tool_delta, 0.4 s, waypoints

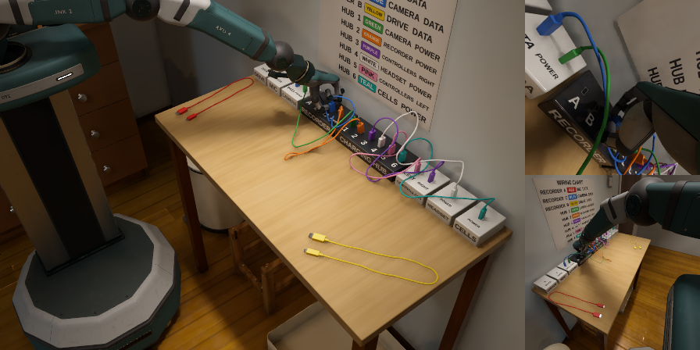R 151 854 1172, 27 93 -26, 83 -9 55, 5, tips 16 33 106, 18 60 108, 6 45 62. Base. Camera 897, -3 68 73, 100 5 0

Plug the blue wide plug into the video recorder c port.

R506496513501500500495t502510496i502489495m500500501 B500500500
